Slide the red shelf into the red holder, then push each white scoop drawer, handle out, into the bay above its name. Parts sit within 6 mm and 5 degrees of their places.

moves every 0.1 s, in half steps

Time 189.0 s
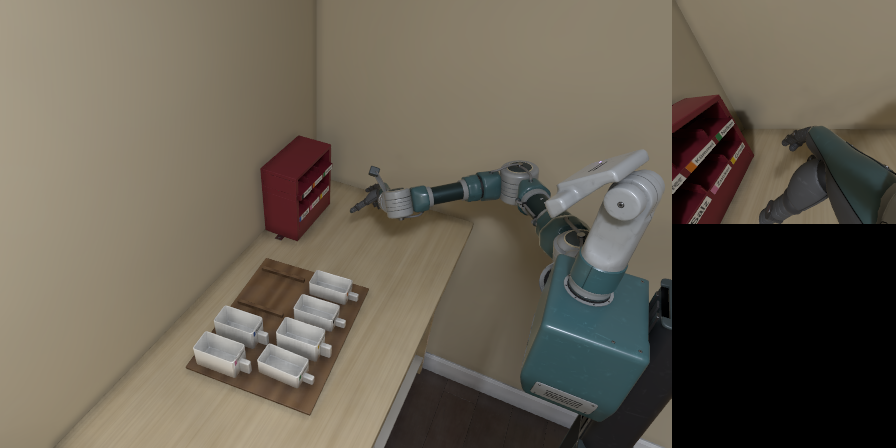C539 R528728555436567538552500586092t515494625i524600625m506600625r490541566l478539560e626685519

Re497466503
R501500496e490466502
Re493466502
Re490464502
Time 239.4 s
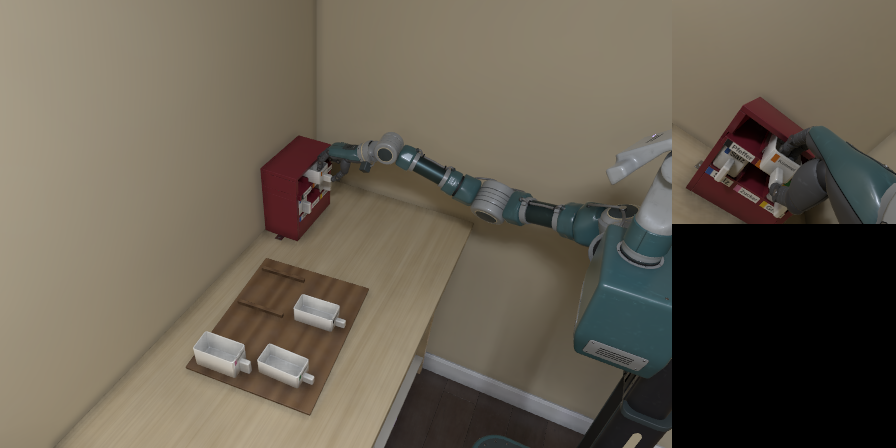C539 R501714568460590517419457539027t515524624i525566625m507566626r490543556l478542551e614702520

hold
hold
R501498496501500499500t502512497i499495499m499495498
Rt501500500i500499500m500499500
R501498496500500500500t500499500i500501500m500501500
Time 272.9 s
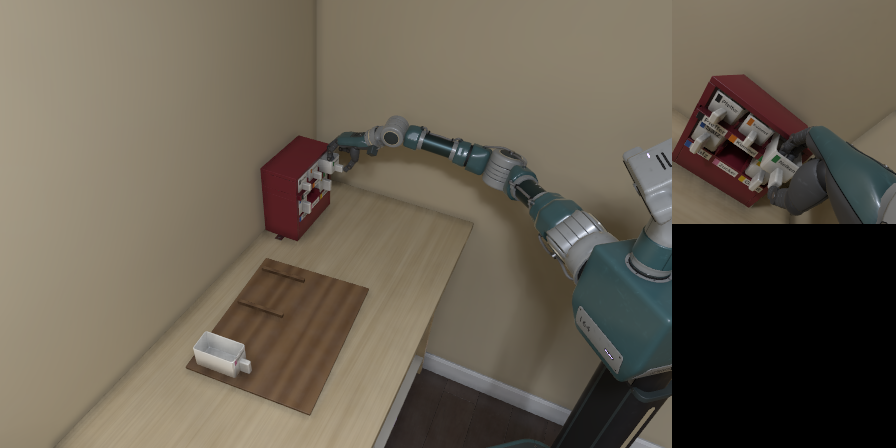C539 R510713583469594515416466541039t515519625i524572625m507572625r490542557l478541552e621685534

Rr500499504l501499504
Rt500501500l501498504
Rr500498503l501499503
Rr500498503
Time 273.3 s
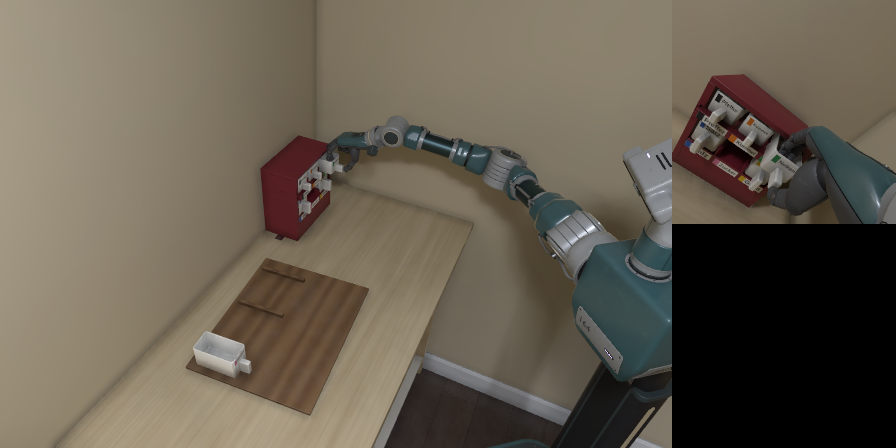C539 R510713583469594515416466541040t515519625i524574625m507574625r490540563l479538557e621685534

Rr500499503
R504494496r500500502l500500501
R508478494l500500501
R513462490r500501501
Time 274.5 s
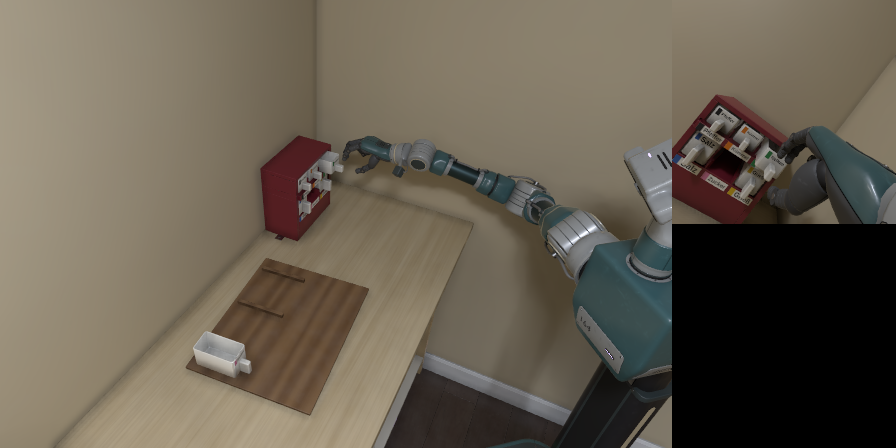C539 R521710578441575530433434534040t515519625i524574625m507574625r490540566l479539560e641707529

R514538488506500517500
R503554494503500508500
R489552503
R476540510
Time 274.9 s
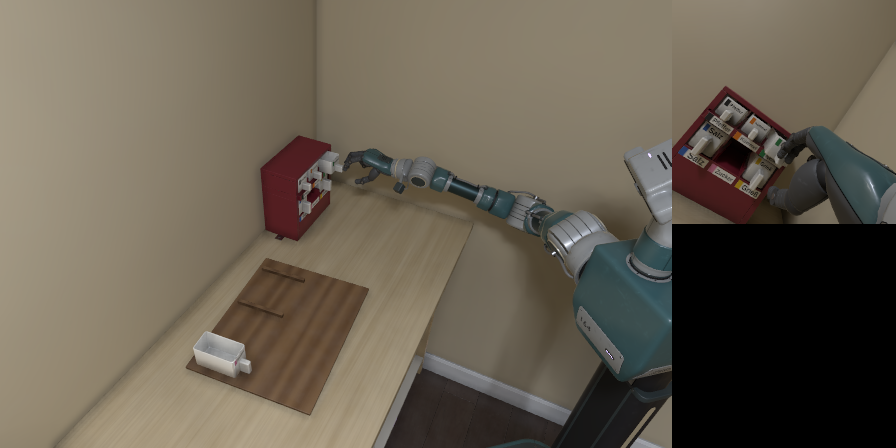C539 R520720578437571532437429532040t515519625i524574625m507574625r490540566l479539560e643716525

R466518515
R461506518
R461498518
R466498515
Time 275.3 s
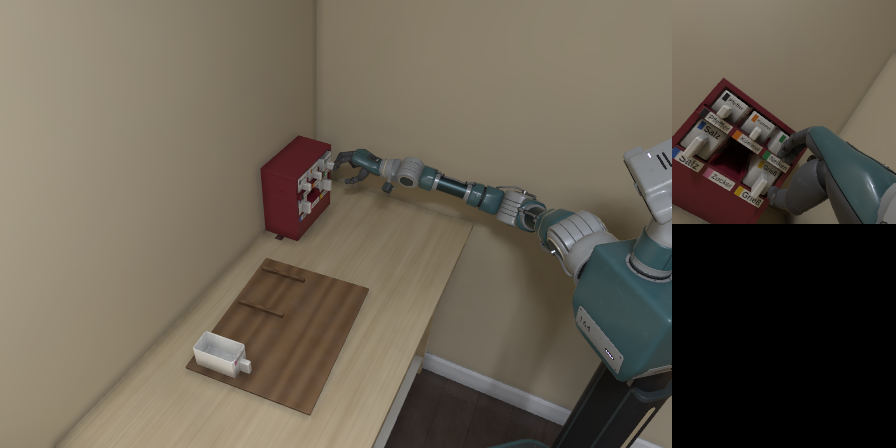C539 R512721582437571532437429532040t515519625i524574625m507574625r490540566l479539560e635713527

R480498509
hold
hold
Rm499502501
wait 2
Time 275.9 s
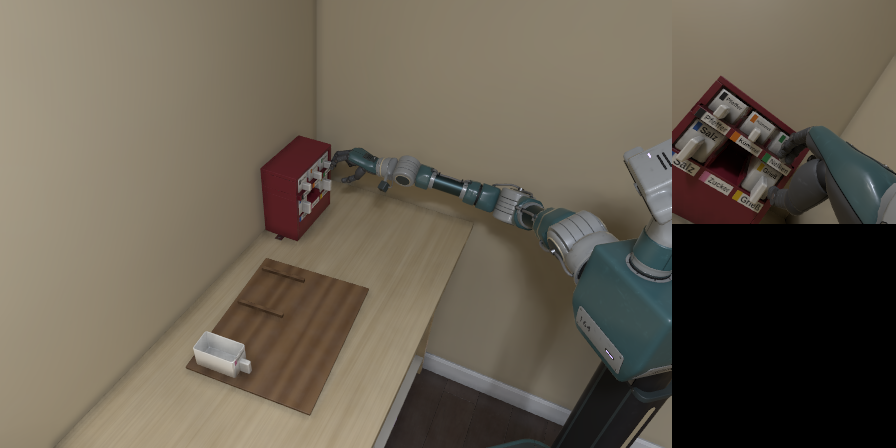C539 R511721582437571532437429532040t515519625i524574625m506574625r490540566l479539560e632712527

R520498488501500501500t500498500i500502500m500504500
R542500477501500504500t500493500i500508500m500511500
R564500462503500506500t500487500i500513500m500514500
R573498451503500506500m500509500
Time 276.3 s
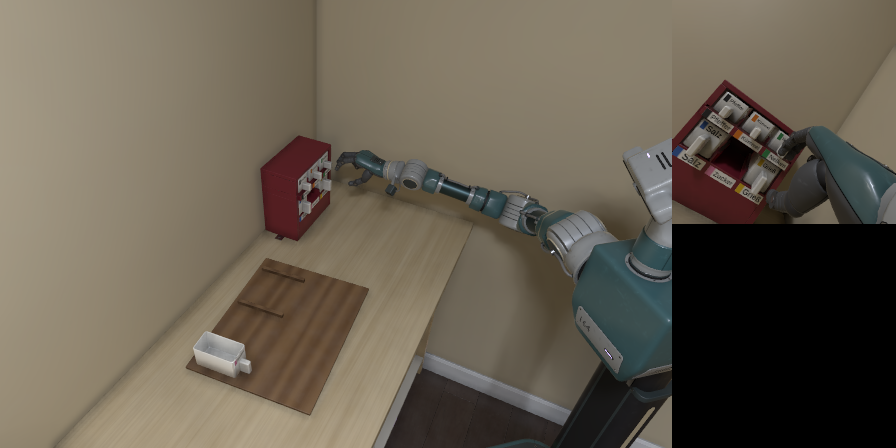C539 R517722579436569533439428531055t515513625i524582626m506584626r490540566l479539560e639718524

R554500435501500504500
R523504422501500504500
R484506407500498503500
R461508396e465556455
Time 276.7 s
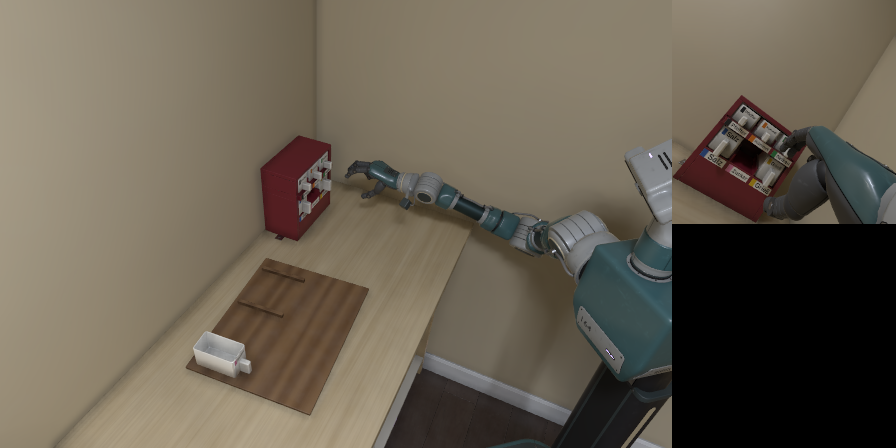C539 R523722564434567534441426531066t515506625i524587625m506587626r490540566l479539560e645731514

R451506389500496500500e452552454
R451506389e448552447
R454506389e445550442
R454506389500498500500
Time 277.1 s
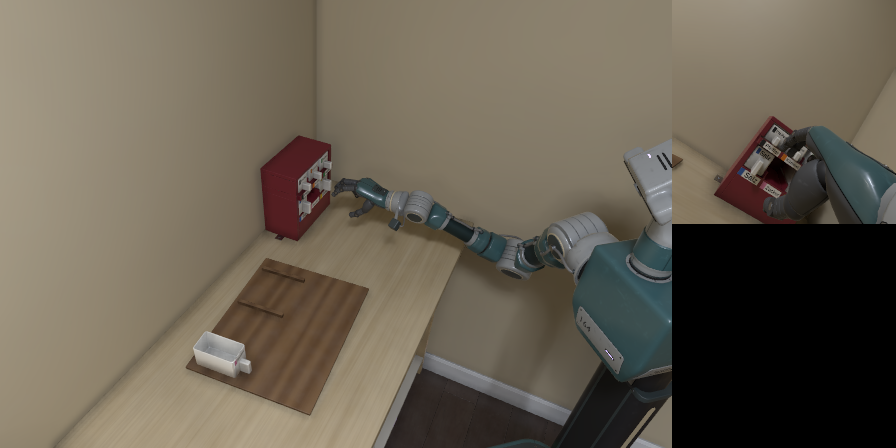C539 R513724542433567533440426530066t515506625i524587625m506587626r490540566l479539560e634742503

R454508389
R453508391500496500500
R453508391
R454506392
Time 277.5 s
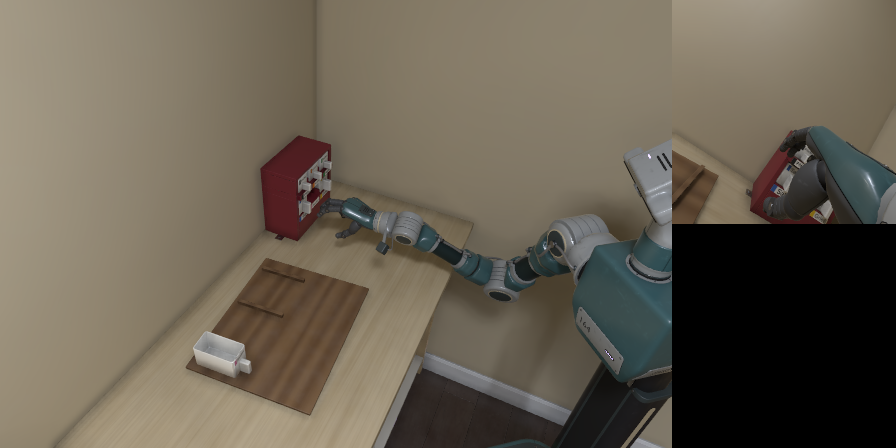C539 R502726520433567532439426528066t515506625i524587625m506587626r490540566l479539560e623750489

R456506391499498499500
R456506391
R454508392499498499500
R453506391499498499500
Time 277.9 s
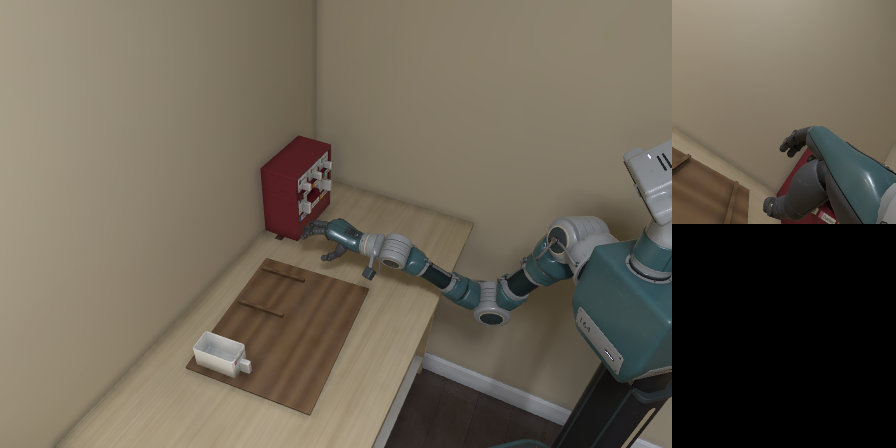C539 R492728497433568530438427528066t515506625i524587625m506587626r490540566l479539560e612754472

R453506391499496496500e452498434
R453506391499496496500e457490458
R454508392499498496500e456486477
R454508392496498496500e453482477
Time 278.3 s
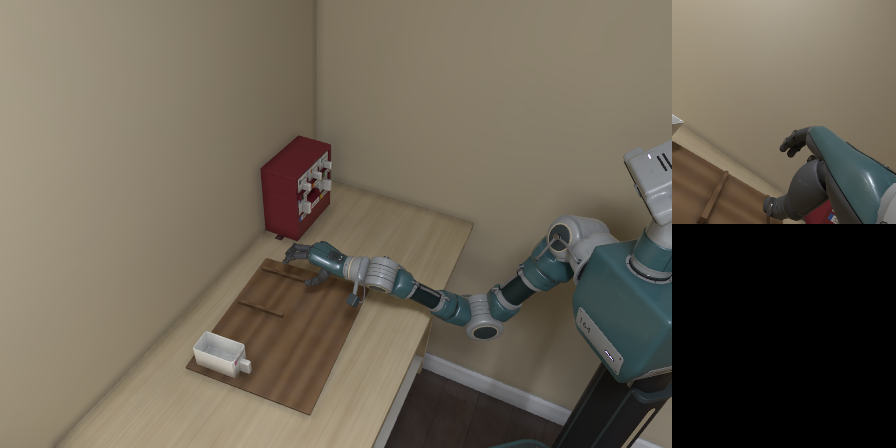C539 R482730475435570529435429528066t515506625i524587625m506587626r490540566l479539560e602752462

R453506391496498496500e447478480
R454506389497496494500e445472483
R454506389499496496500e440466490
R453506391497496494500e437462484
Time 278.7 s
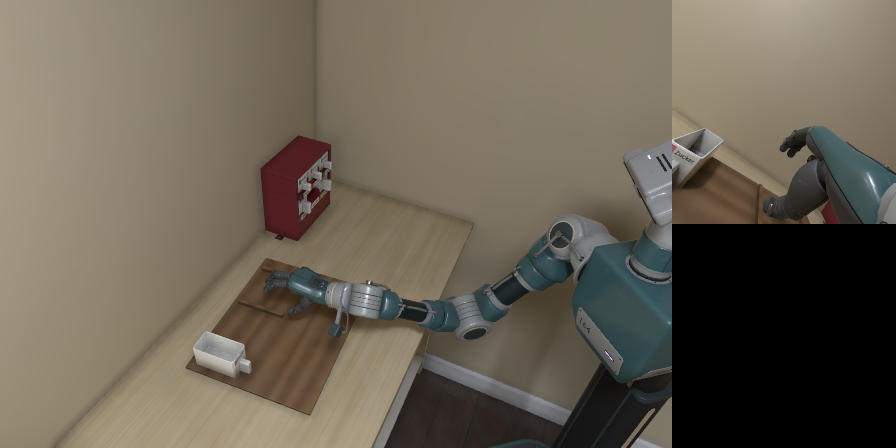C539 R472731453437573526433432528066t515506625i524587625m506587626r490540566l479539560e591747458

R453508391497498494500e435454481
R456508391497498494500e433450477
R459508402499498496500e441452471
R466512417499496496500e451456473
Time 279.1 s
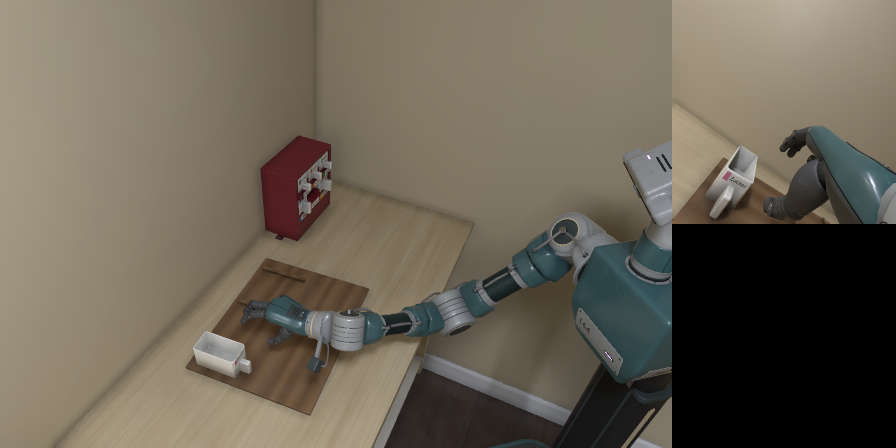C539 R462734432439576525430434528066t515506625i524587625m506587626r490540566l479539560e579738453

R479524444e469468489
R491532472499498499500e482480507
R498524493e492492509
R501506499e496496504
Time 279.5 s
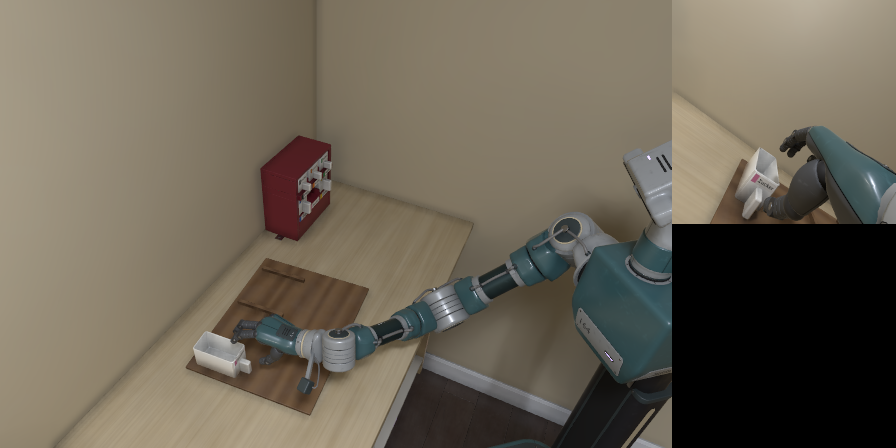C539 R459739425440576524429436528066t515506625i524587625m506587626r490540566l479539560e574733452

hold
hold
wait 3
R501498501
hold
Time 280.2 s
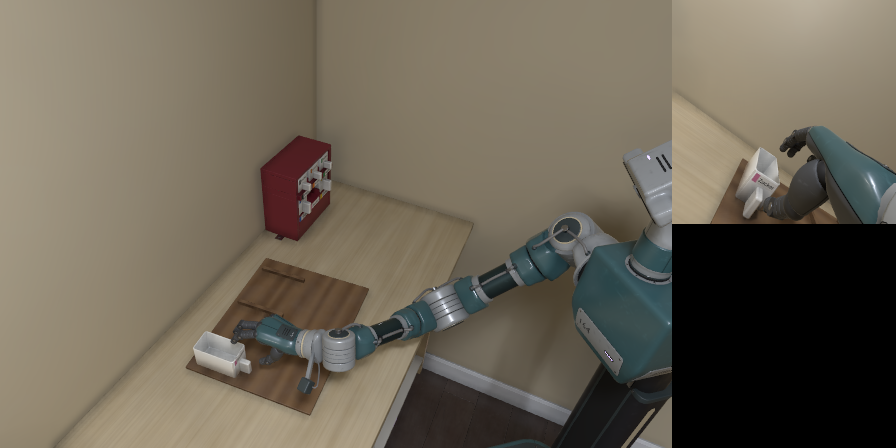C539 R459739425440577523429436528066t515506625i524587625m506587626r490540566l479539560e574733453

hold
hold
R496512501t500502500i500497500m500497500
R487528504t500504500i500495500m500495500
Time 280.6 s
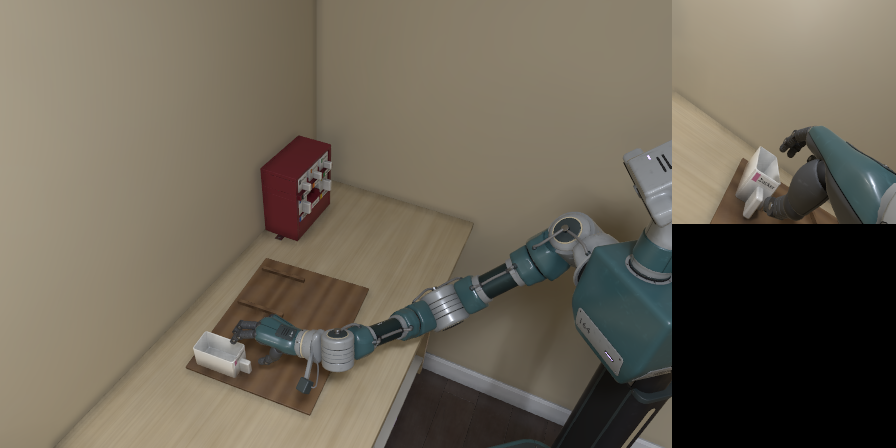C539 R458741425440577523429436528064t515507625i524586625m506586626r490540566l479539560e574733453

R482542507i500495500
R482546507503502500500t500504500i500495500m500495500
R487546504t500503500i500495500m500495500
R494540500t500504500i500495500m500495500
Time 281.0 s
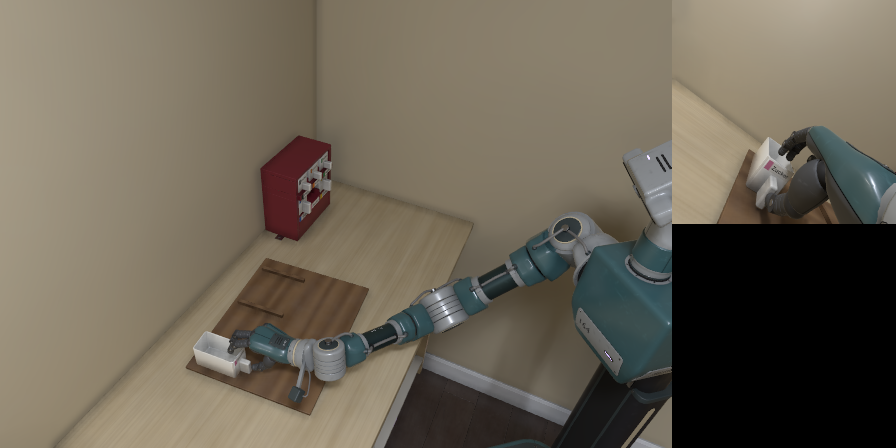C539 R454750427440576525429436528053t515511625i524579625m506579626r490540566l479539560e573733451

R500534500t500504500i500495500m501494500
R500530500t500504500i500495500m501494500
R500518500t499504500i500495500m500494500
Rt499505500i500495500m500494500
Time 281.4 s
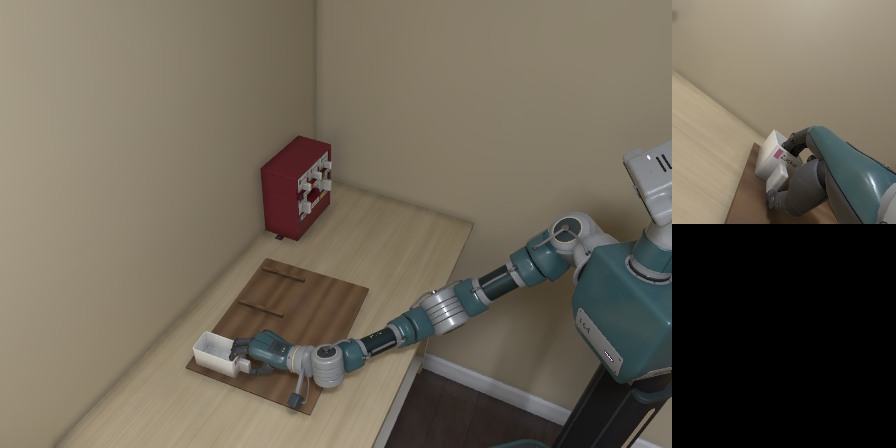C539 R454755427440576525429435528043t515515625i524574626m506572626r490540566l479539560e574733450

Rt500499500i500499500m500494500
Rm500494500
Rt500502499i500498499m500499499
Rt500512498i499494499m500497498r500500499l500500499
Rt501521497i499490499m499493497r500500497l500500497
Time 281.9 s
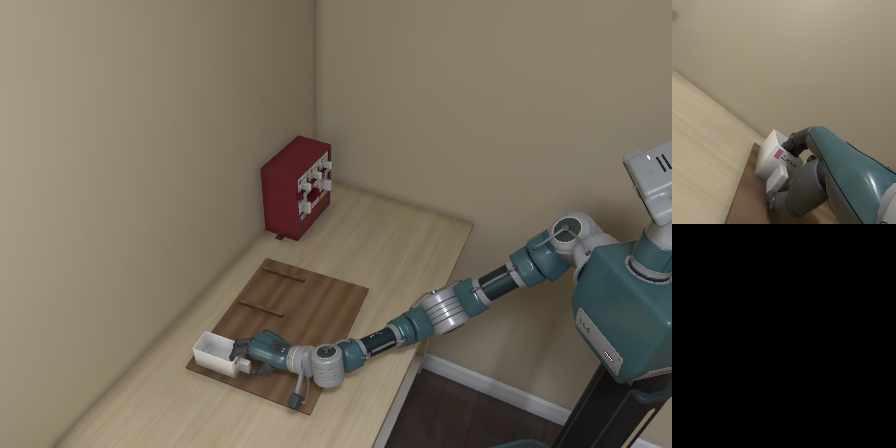C539 R454755427440576525429436528040t515516624i524573625m507569625r490540566l479539559e574733449

R504498499t502525495i499488498m499489496l501500497
Rr500500497
Rt502523495i499490498m500487496r500500497l501501498
Rl500500498
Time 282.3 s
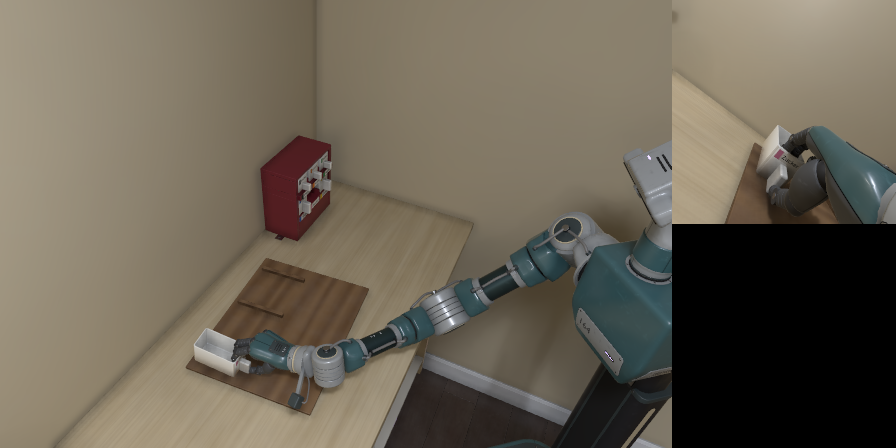C539 R454755427441577525429436528031t515521624i524568625m506566625r490540562l479540556e574733450

Rr500500497l500500498
Rt502523494l500500498
Rr500501497l500501498
hold
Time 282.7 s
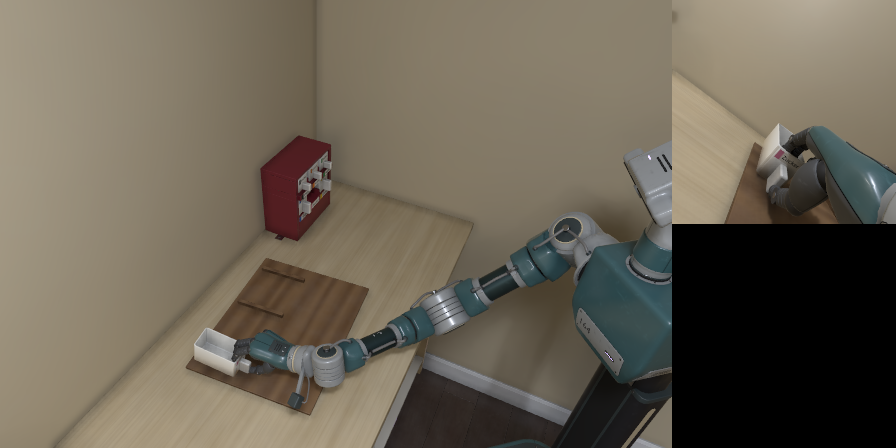C539 R454755427441577524428436528030t515521624i523566625m507565625r490540559l479540553e574733450

Rl500501498
Rr499501498
R503488500
R503470500
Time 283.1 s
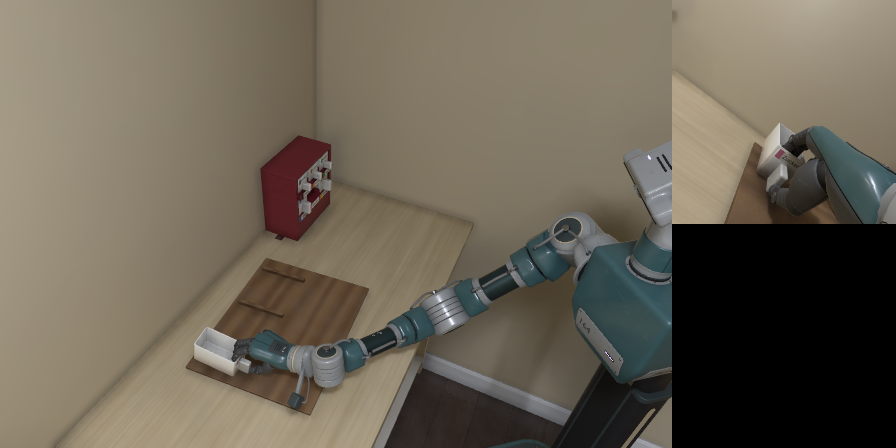C539 R454755427441577525428436528029t515522624i523566625m507565625r490542556l478541551e574733450

R503442500499500501500r500502499l500501499
R504418499t501523494i499491498m499486495
R510412507500500503500
R519422521e496494530
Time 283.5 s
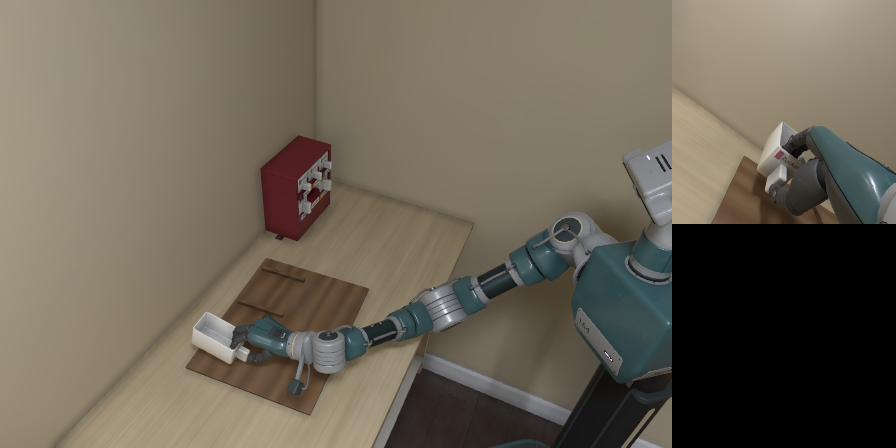C539 R454741427440577524429436528027t515522624i523565625m506564625r490543555l478542551e573732451

R532446545501500504500e509508551
R548470568500502506500e530522570
R560492585502502507500
R564496592503502506500
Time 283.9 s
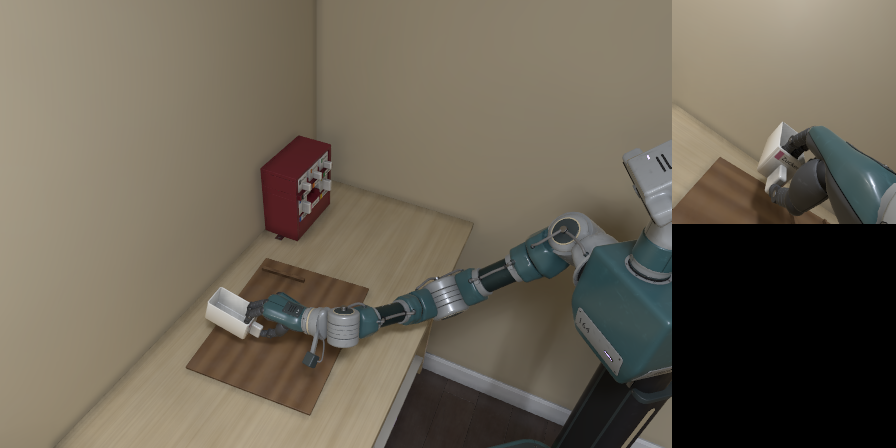C539 R462734440438575525431433529027t515522624i523565625m506564625r490543555l478542550e578736465

R564498592503502506500
R564496592503502506500
R564496592503502506500
R563496594503504506500e562500588
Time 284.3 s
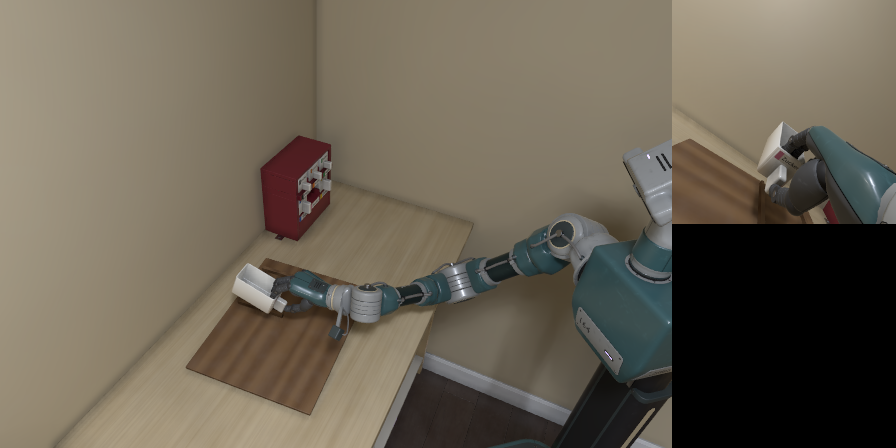C539 R475734459436572527434431528027t515522624i523565625m506564625r490543555l478542550e591740482

R563496594
R563498594
R563496594500502500500
R563496594
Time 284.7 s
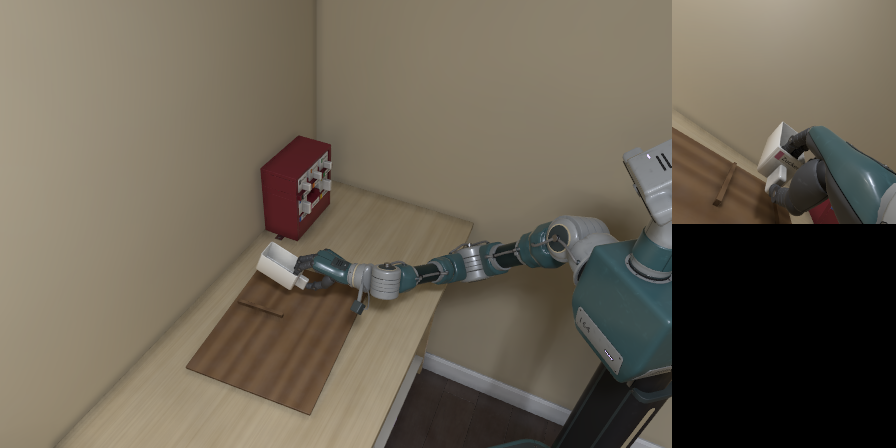C539 R487733479435571528435430529027t515522624i523565625m506564625r490543555l478542550e605738499

R563496594500504497500e571460579
R563498594498504493500e571452579
R563496594497502492500
R561496592497502492500
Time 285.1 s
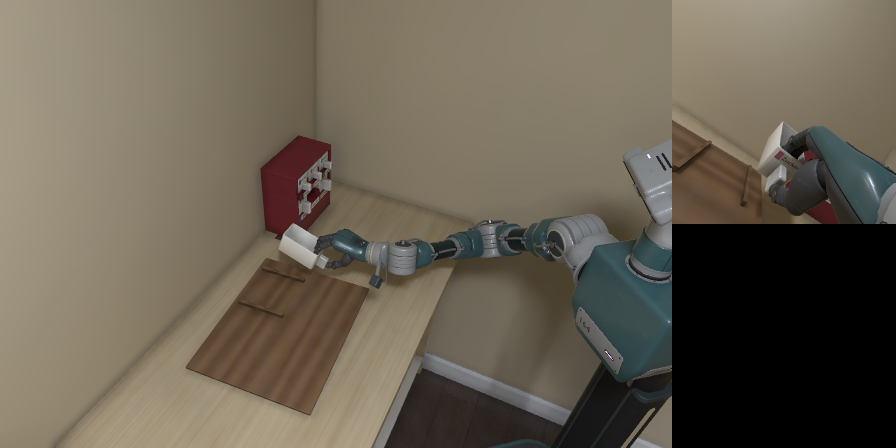C539 R500733498439574528433433531027t515522624i523565625m506564625r490543555l478542550e620729515

R561494592497502489500
R560494594496504487500
R560492594494504486500
R561494595494504486500
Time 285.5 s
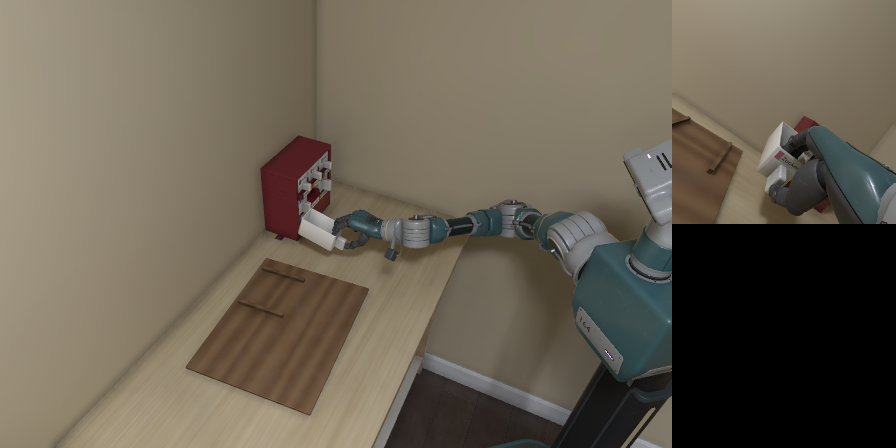C539 R512732517446580526428440535027t515522624i523565625m506564625r490543555l478542550e635719524

R561494595494502486500e568454521
R561494598493502485500
R558492598494504483500t500524494i500493498
R557492597494504483500e548472505
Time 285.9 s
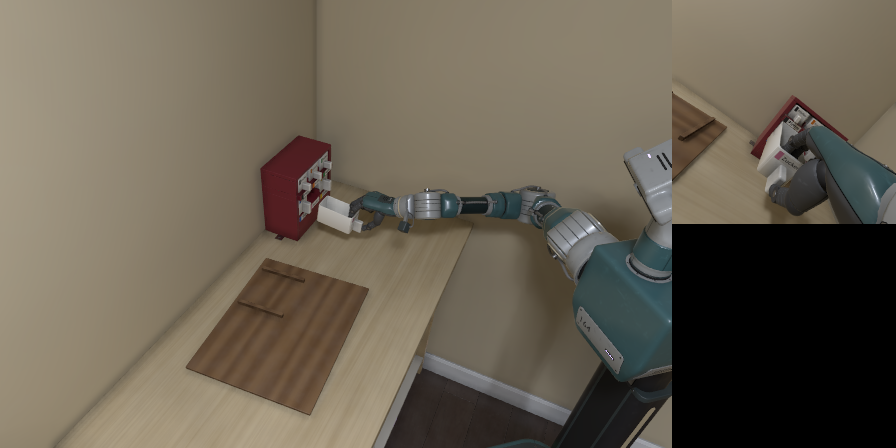C539 R525732537455587522422450539027t515522624i523565625m506564625r490543555l478542550e648710528

R540492588494502486500e527494498
R513494579496502490500e496506499
R487496560497502494500
R470498540
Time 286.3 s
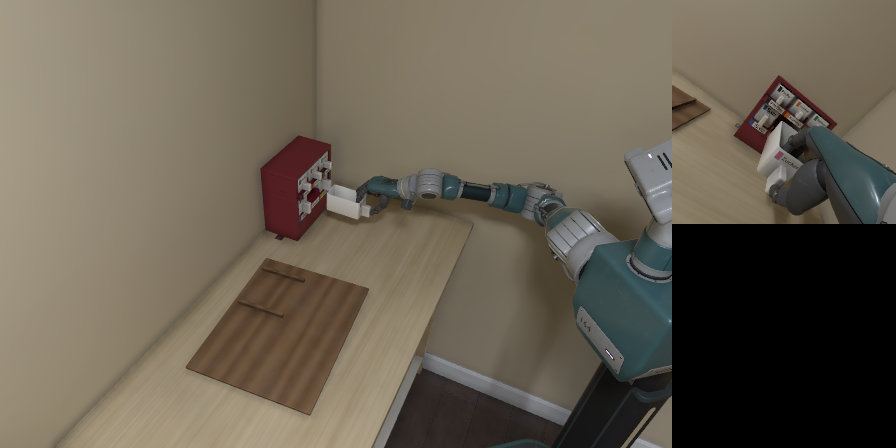C539 R529731553462591519419458542027t514522624i524564625m506564625r490543555l478542550e650708528

R472496520
R486496506
hold
R503498497
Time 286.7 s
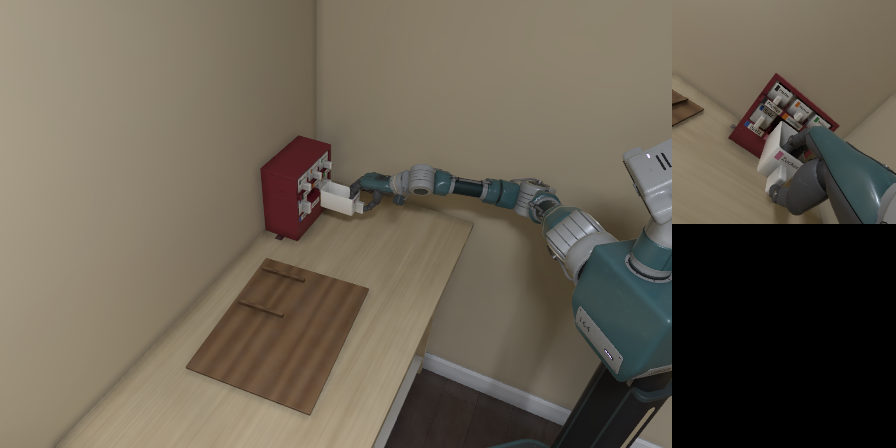C539 R526731556463591519419458542027t514522624i524564625m506564625r490543555l478542550e646707529

hold
hold
hold
R501498496
hold
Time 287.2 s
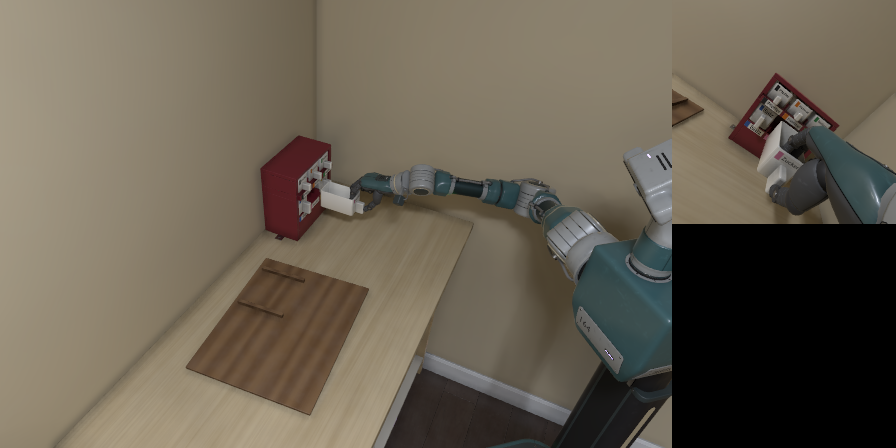C539 R526731556463591519419458542027t514522624i524564625m506564625r490543555l478542550e646707529

hold
hold
R492498503497502494500
R482498507494504492500
R475498509494504492500
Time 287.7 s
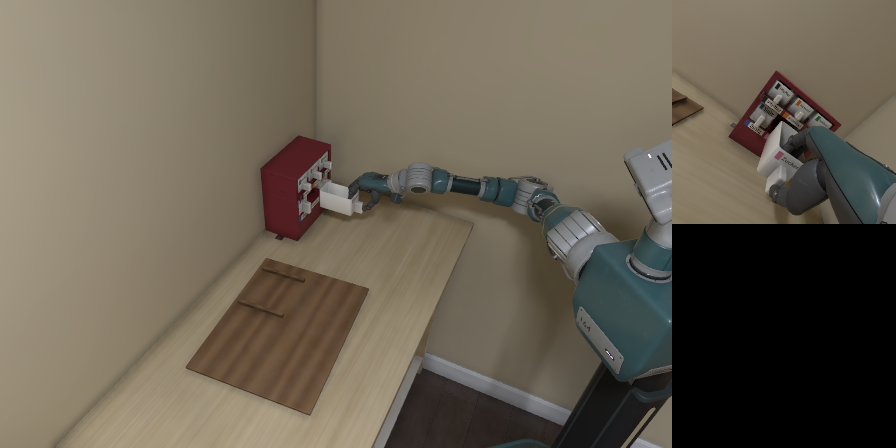C539 R524731557466592517419462544027t514522624i524564625m506564625r490543555l478542550e643705530

R478498509497502494500
R480496509
R485494507
R486492506
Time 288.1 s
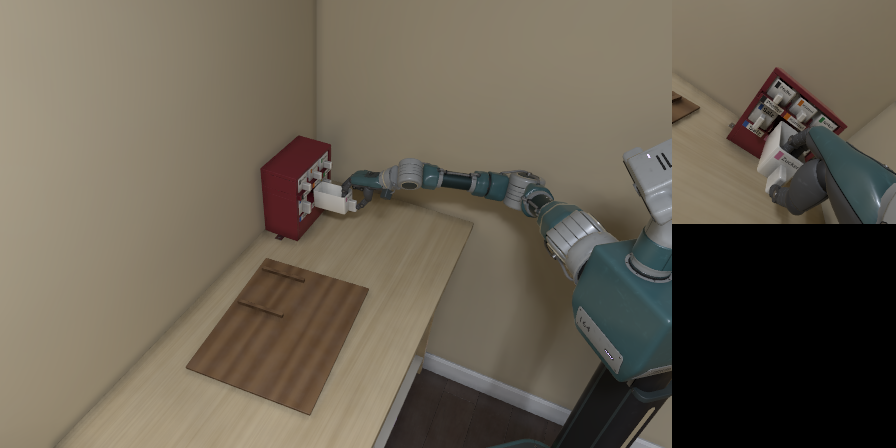C539 R519731559469594516418465545027t514522624i524564625m506564625r490543555l478542550e638701532

R486490506
R482494507501500501500t502524493
R476500510501500504500
R468506516503500506500
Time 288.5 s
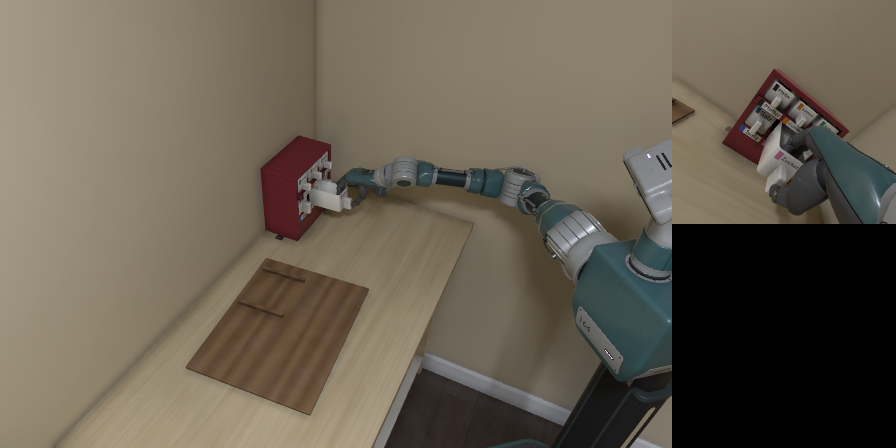C539 R515731561468593517418464545027t514522624i524564625m506564625r490543555l478542550e634699532

R462508519503500506500
R461504518503500506500
R468504516
R483500509501500504500
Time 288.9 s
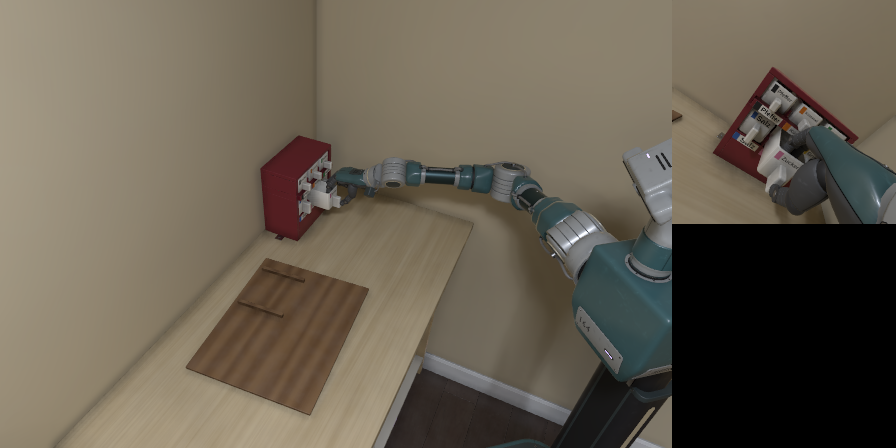C539 R507733565465592518419461544027t514522624i524564625m506564625r490543555l478542550e626694533

R496498501
hold
hold
hold
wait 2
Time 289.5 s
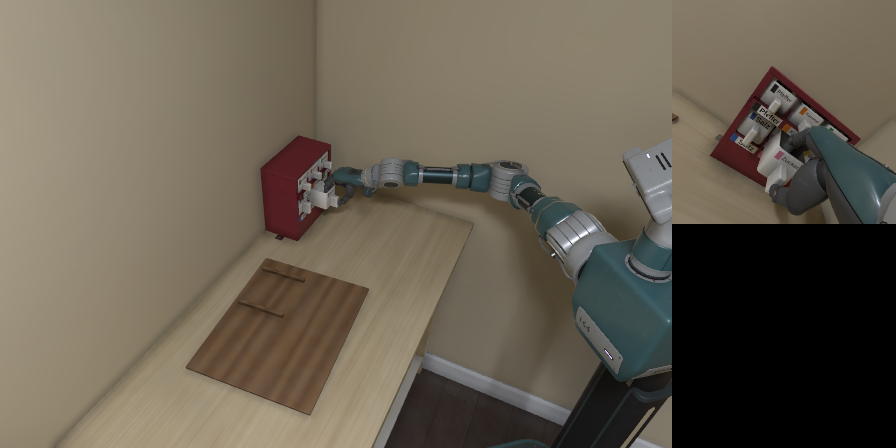C539 R506733566464592518420460544027t514522624i524565625m506564625r490543555l478542550e626694533

R506496497
hold
R504496499
hold
hold
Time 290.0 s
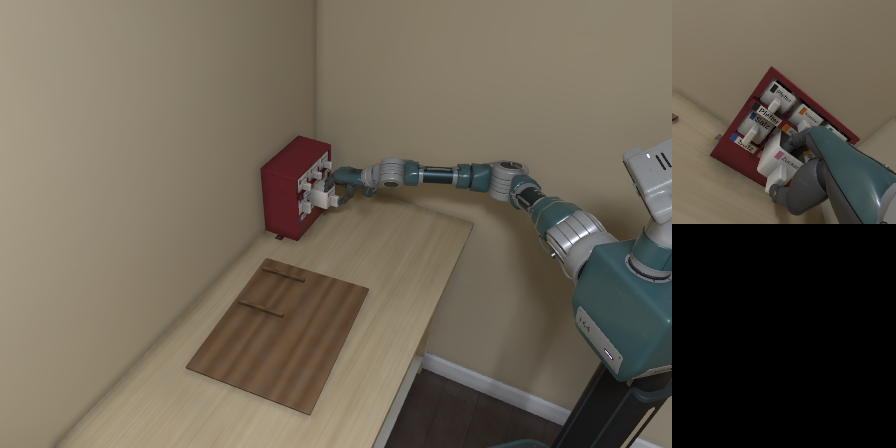C539 R506733566464592518420460544027t514522624i524565625m506564625r490543555l478542550e626694533

Rt502518496i499495499m499490496
Rt500506499i500498500m500496499
R503498497t500499500i500501500m500501500
Rt500499500i500501500m500501500
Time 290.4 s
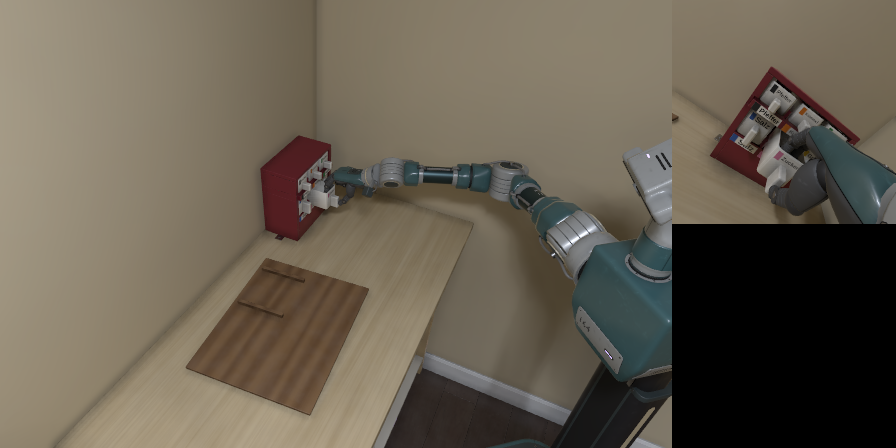C539 R506733566464592518420460544030t514520625i524566625m506565626r490543555l478542550e626694533

Rt500499500i500502500m500502500
Rt500499500i500503500m500502500
Rt500496500i500506500m500507500r500499501l500499501
Ri500506500m500508500r500499502l501497503
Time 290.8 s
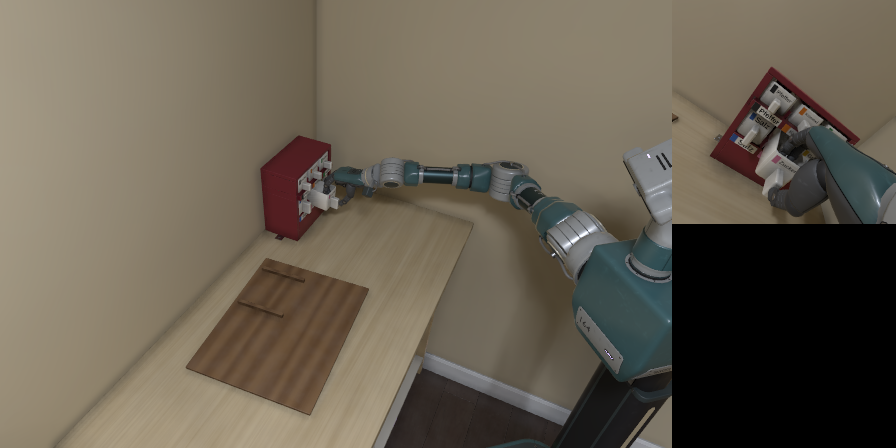C539 R506732566464591518420460544038t514517625i524570625m506570626r490543556l478541551e626694533

Ri500505500r500498506l501498505
Rt501501500r500499504l500499503
Rt501503500m500501499r500499507l500501504
Rr500499505l501500504
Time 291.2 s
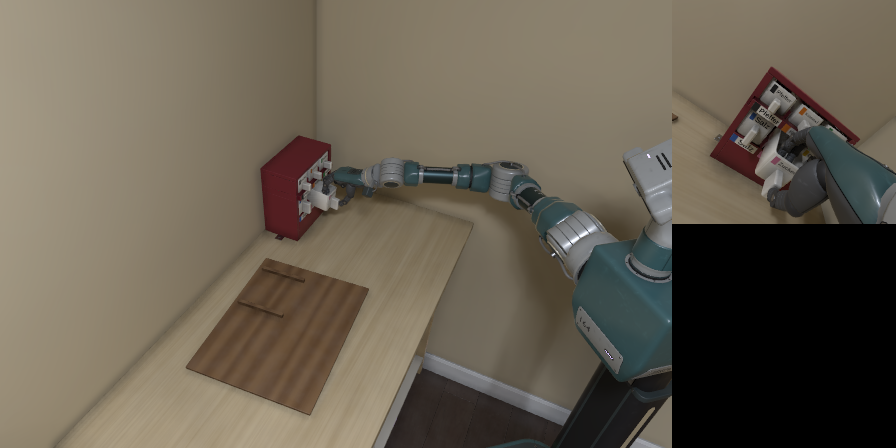C539 R506733566464591518420460544042t515517625i524574625m506575625r490541563l478540556e626694533

Rr500499504l501499504
Rt500502500
R503494497r500500501
R506480494t500503499
R510464490e503492503
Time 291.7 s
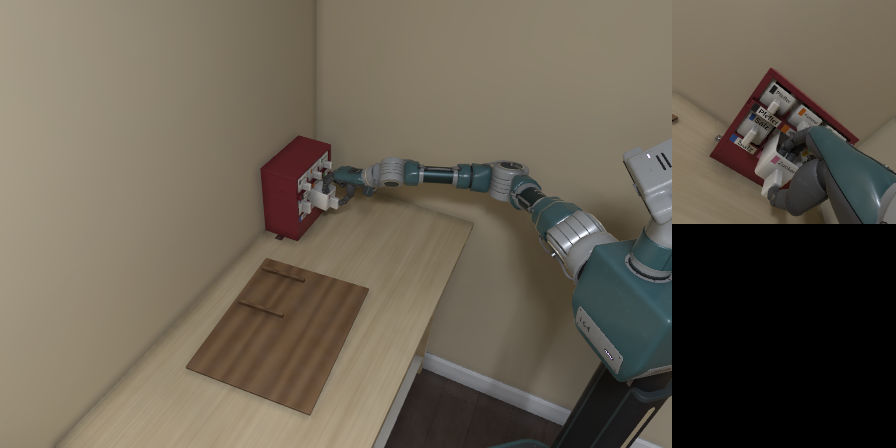C539 R507731566464591518420460544040t515519624i524574625m506575625r490540566l479539559e626694533

R514456488503500503500t500501500e513500501
R518460487506500506500
R525480485509500514500t500499500
R531498482512500522500t500499500
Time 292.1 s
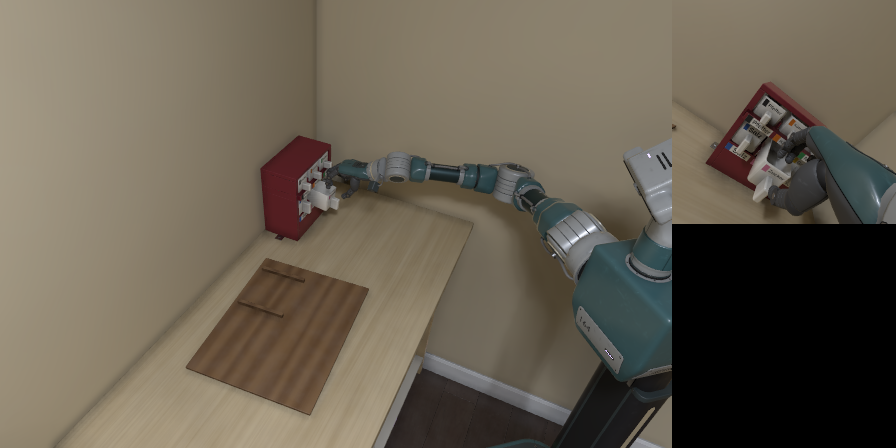C539 R509724564460589521422455543039t515520624i524574625m506575625r490540566l479539559e631697533

R539510479515500528500
R541510478516498529500
R536512480516498529500
R529516484513498524500
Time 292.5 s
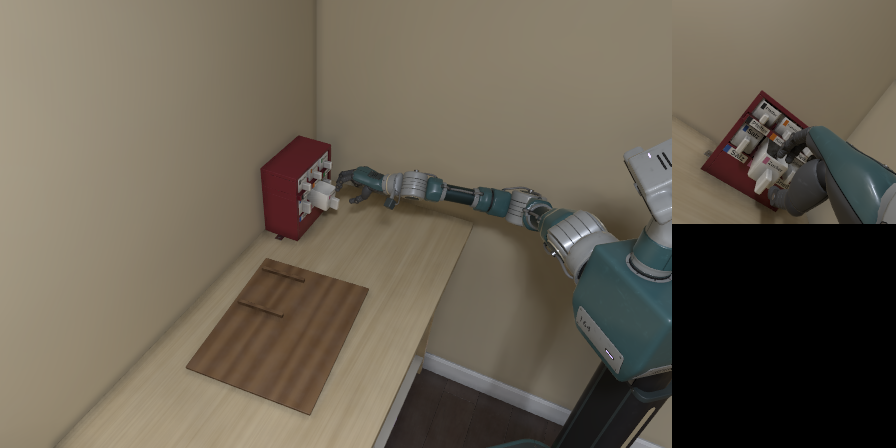C539 R516726560444577530432436536040t515519624i524574625m506575625r490540566l479539559e642715526

R520534488509500517500
R508548494506500508500
R501560499501500504500
R493554502
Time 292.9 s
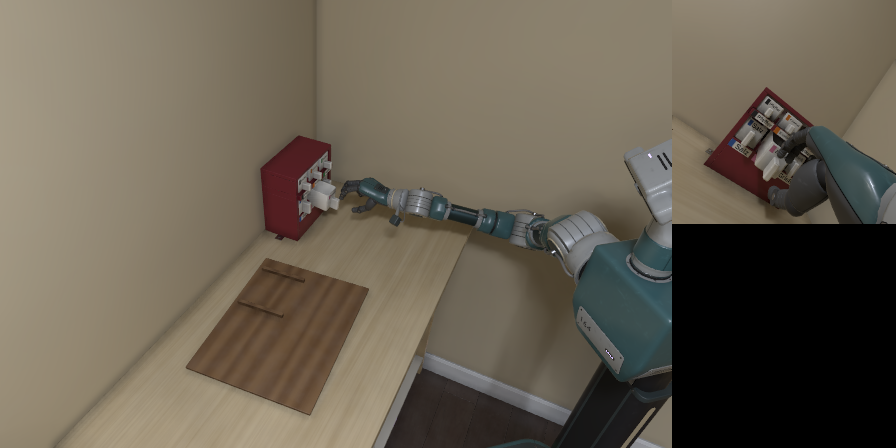C539 R518735559438571533437429533040t515519624i524574625m506575625r490540566l479539559e644727517

R483538509
R469516515
R462500519
R459496519m500501501
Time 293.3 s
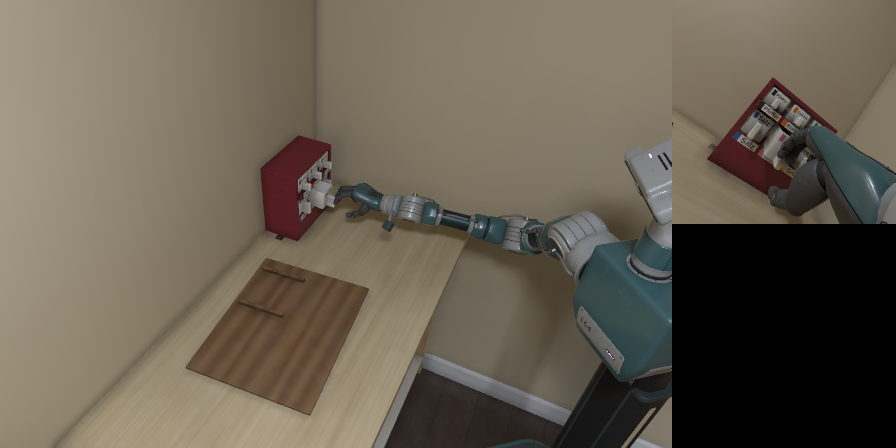C539 R513740562438571533437429533040t515519624i524574625m506574625r490540566l479539559e638729516

R461494521
R462494519
R464494518
R469494515
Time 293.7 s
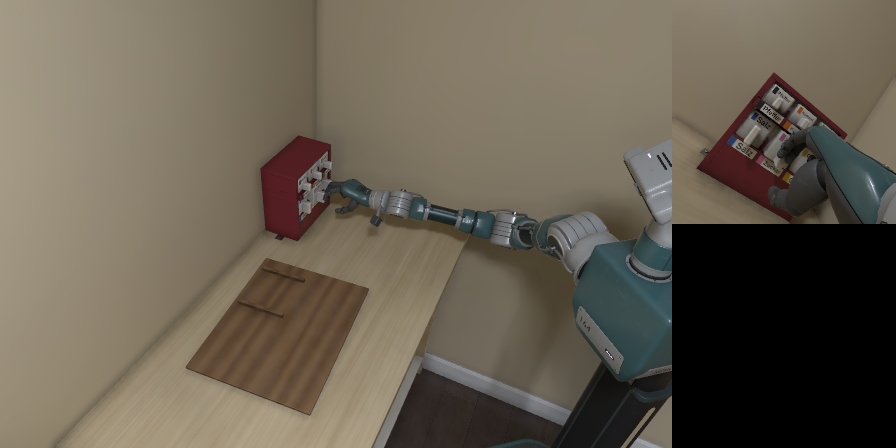C539 R505739566438571533437429533040t515519624i524574625m506574625r490540566l479539559e630726518

R483496509
hold
hold
Rm500504501
hold
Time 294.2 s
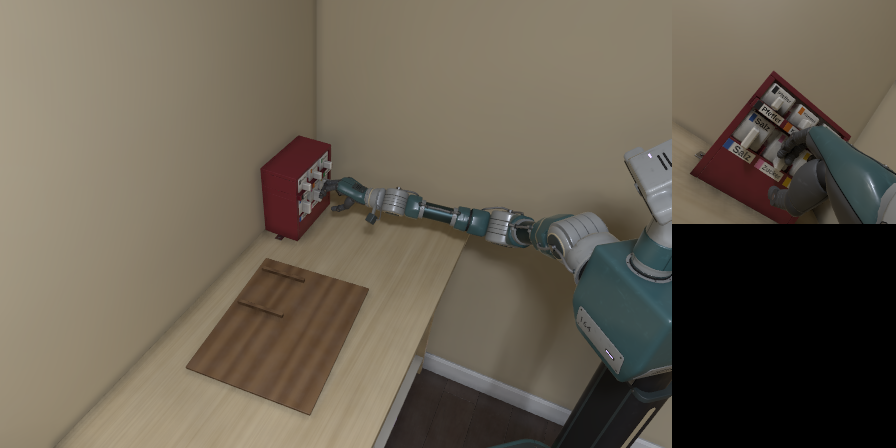C539 R503739567438571533437429533039t515519624i524574625m506572625r490540566l479539559e627725519

Rt500497500i500503500m500508501
R513494493t500492500i500508500m500515501
R528490483501500501500t500487500i500513500m500523500
R549484472t500486500i500514500m500526499
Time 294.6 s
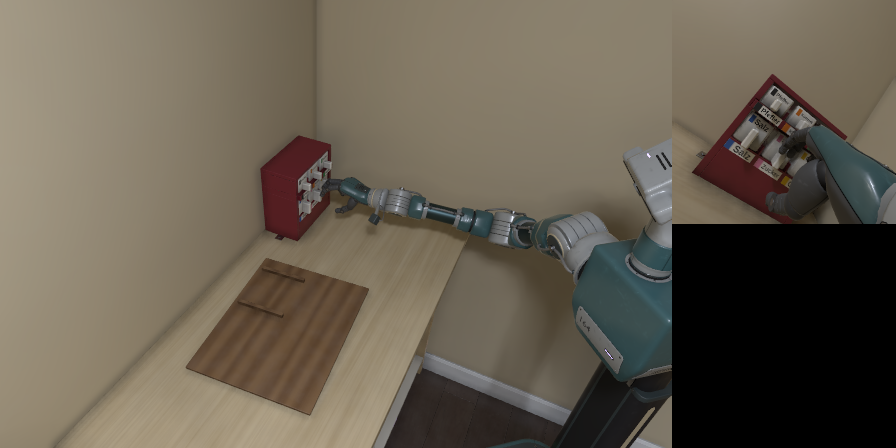C539 R506738566437570534438429533063t515509624i524585625m506590625r490540566l479539559e630726519

R566478463501500501500t500490500m500512499e568510496
R580472457501500504500m500499500e581508494
R584470456m500493501e585510487
R580472457501500504500e579510482
